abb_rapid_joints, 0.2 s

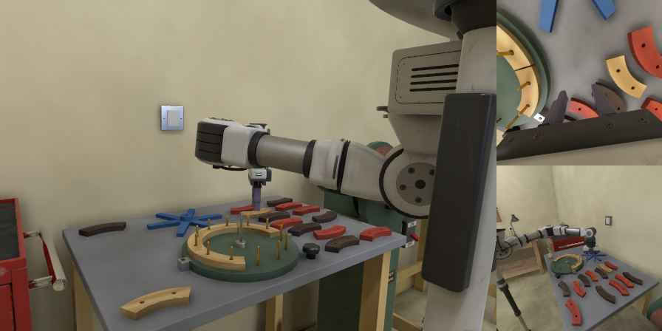R joints -32 96 91 87 84 89 66, 794 -119 71, -1 0 -100, 85 -53 -1, 46. Torso joints 643. Base. Camera -7 499 351, 80 -58 -15, -59 -81 3
MoveAbsJ [-31.7,95.5,91.3,87.4,84.0,89.1,66.4], vmax, fine, tool0;
g_MoveTo 46.0;
Set_torso [642.8];
Set_base [0.0,0.0,0.0];

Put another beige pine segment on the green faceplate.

MoveAbsJ [-22.4,95.3,92.5,73.0,84.3,89.1,57.0], vmax, fine, tool0;
Set_base [0.0,0.1,0.0];
